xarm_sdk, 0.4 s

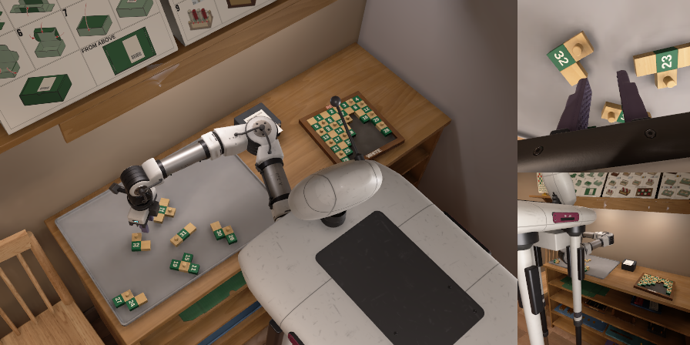R 655 214 73, 0 -1 -100, 64 -77 0, 30. Base. Camera -209 531 1593, 44 -37 -82, -62 -78 3
arm.set_servo_cartesian([655.0, 214.5, 73.0, 179.8, 0.4, 39.6])
arm.set_gripper_position(235)
base.move(0.0, 0.0, 0.0)

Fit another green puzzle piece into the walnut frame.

arm.set_servo_cartesian([661.0, 251.7, 60.0, 180.1, 0.4, 47.5])
